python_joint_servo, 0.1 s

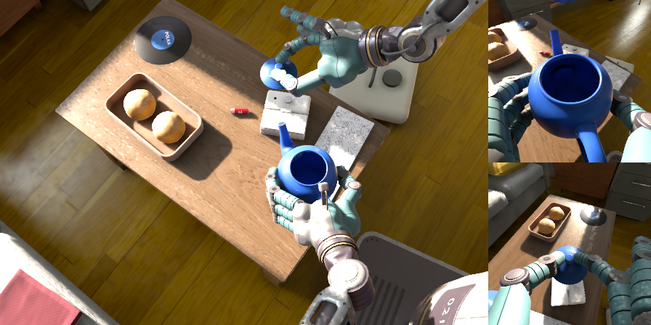R joints 56 48 18 122 146 36 -125, 693 -418 768, 79 13 -60, 19 -98 4, 17, tips 0 -25 232, 37 138 227, 0 21 234, -37 138 227. L joints 43 102 34 121 -11 -46 -12, 525 -213 630, 50 -65 -57, -79 -61 -1, 147, tips 0 90 231, 37 -80 234, 0 -85 234, -37 -74 235. Torso joints 66. Camera 460 158 1727, 20 -29 -93, -89 -44 -5
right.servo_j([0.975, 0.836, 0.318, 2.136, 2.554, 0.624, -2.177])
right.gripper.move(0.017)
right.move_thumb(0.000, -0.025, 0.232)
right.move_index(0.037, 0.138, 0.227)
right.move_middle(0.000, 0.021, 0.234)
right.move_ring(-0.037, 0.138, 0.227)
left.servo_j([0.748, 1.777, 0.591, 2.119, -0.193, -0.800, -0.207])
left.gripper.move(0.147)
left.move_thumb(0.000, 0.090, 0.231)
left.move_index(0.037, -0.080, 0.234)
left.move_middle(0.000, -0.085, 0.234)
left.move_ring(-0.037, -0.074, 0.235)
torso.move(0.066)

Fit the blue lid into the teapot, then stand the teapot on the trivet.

right.servo_j([1.059, 0.802, 0.317, 2.237, 2.408, 0.651, -2.151])
right.gripper.move(0.003)
right.move_thumb(0.000, -0.020, 0.230)
right.move_index(0.037, 0.142, 0.224)
right.move_middle(0.000, 0.012, 0.231)
right.move_ring(-0.037, 0.142, 0.224)
left.servo_j([0.661, 1.751, 0.597, 2.066, -0.154, -0.666, -0.220])
left.gripper.move(0.132)
left.move_thumb(0.000, 0.063, 0.232)
left.move_index(0.037, -0.064, 0.234)
left.move_middle(0.000, -0.070, 0.235)
left.move_ring(-0.037, -0.059, 0.234)
